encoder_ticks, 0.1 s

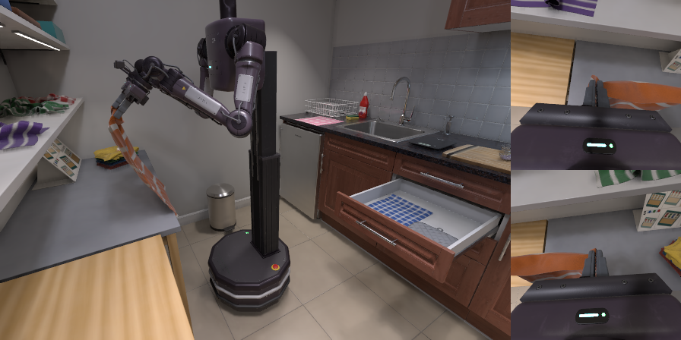R joints 7 4 -6 125 -21 -85 29, 555 -167 1209, 71 4 -71, 2 -100 -4, 2. L joints 15 17 -30 123 17 -88 19, 551 116 1209, 70 -2 -72, 1 -100 4, 2. Torso joints 939. Base. Camera 537 1114 1356, -43 -81 -39, -88 48 -2
2122,2093,1985,3469,1807,1076,2375,2,2218,2247,1701,3449,2246,1043,2265,2,939,0,0,2048

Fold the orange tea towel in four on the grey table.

2118,2093,1985,3476,1807,1075,2375,0,2218,2253,1698,3455,2247,1041,2269,1,939,18,1,2049
